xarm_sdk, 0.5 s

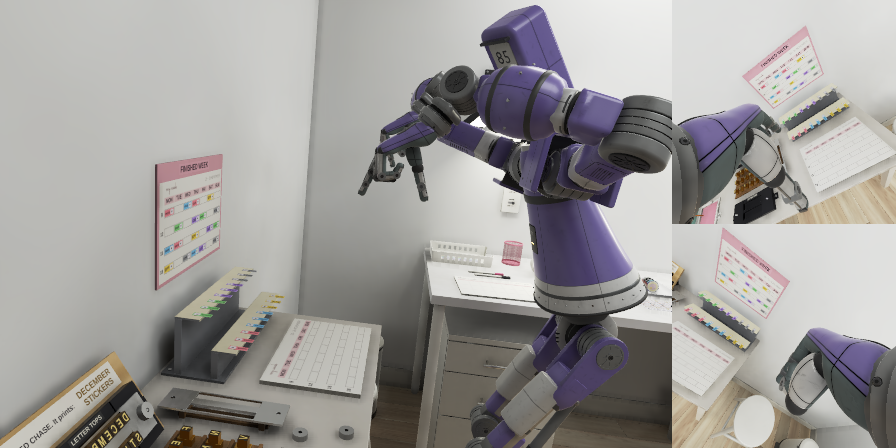R 418 -28 422, 0 0 -100, 100 0 0, 0, tips 21 45 81, 17 48 125, 6 43 74, -10 40 66. L 418 339 393, 0 0 -100, -100 0 0, 72, tips 15 12 123, 16 -105 124, 6 -43 75, -10 -40 66. Base. Camera 437 1283 519, 9 -97 -21, -99 -11 8
right.set_servo_cartesian([417.8, -28.0, 422.1, 179.7, 0.0, 90.0])
right.set_gripper_position(0)
right.move_thumb(21.0, 44.5, 80.5)
right.move_index(17.2, 47.9, 124.5)
right.move_middle(5.9, 43.4, 74.3)
right.move_ring(-10.0, 40.4, 66.5)
left.set_servo_cartesian([418.3, 339.0, 392.6, -179.9, 0.0, -90.0])
left.set_gripper_position(636)
left.move_thumb(15.1, 12.3, 123.0)
left.move_index(15.5, -105.5, 123.8)
left.move_middle(5.7, -43.5, 74.8)
left.move_ring(-10.1, -40.0, 65.8)
base.move(0.0, 0.0, 0.0)

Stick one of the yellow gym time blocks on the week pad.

right.set_servo_cartesian([419.4, -27.8, 422.0, 179.9, 0.0, 90.0])
right.move_thumb(20.9, 44.4, 80.4)
right.move_index(17.7, 47.7, 124.3)
right.move_middle(5.9, 43.4, 74.2)
right.move_ring(-10.0, 40.4, 66.4)
left.set_servo_cartesian([419.9, 339.3, 392.5, -180.0, 0.0, -90.0])
left.set_gripper_position(637)
left.move_thumb(15.0, 12.0, 123.1)
left.move_index(15.7, -105.6, 124.2)
left.move_middle(5.7, -43.5, 74.7)
left.move_ring(-10.2, -40.7, 65.8)
base.move(109.7, 9.6, 8.6)
